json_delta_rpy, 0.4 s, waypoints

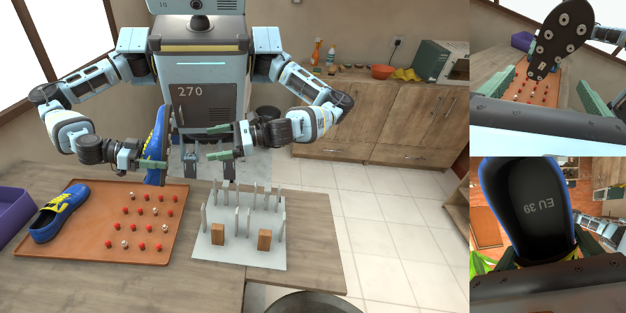R 439 -110 281, -1 98 -19, -99 -3 -15, 80. L 434 33 325, 0 -99 -17, -99 -2 10, 106. Base. Camera 1061 60 768, -78 6 -62, 6 100 1

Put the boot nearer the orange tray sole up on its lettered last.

{"right": {"position": {"x": 1.4, "y": 34.3, "z": 11.7}, "rotation": {"roll": 9.8, "pitch": 8.8, "yaw": -0.1}, "grip": 0.64}, "left": {"position": {"x": 4.5, "y": -26.3, "z": 3.0}, "rotation": {"roll": -8.9, "pitch": -6.0, "yaw": -0.1}}}
